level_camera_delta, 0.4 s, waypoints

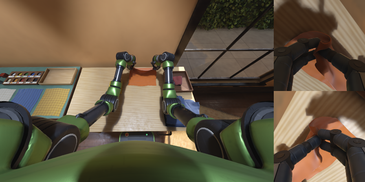R 172 678 616, 0 98 21, 70 15 -70, 0, tips 0 -6 142, 12 6 144, -12 7 145. L -50 684 623, 0 98 21, 76 -14 64, 0, tips 0 5 142, 12 -6 145, -12 -7 145. Base. Head 0 62. Camera 1625, 0 88 47, 100 0 0

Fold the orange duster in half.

R500523488493500500500t500509496i500493497m500492497 L500520491494500500500t500491496i500508497m500507497 B500500500
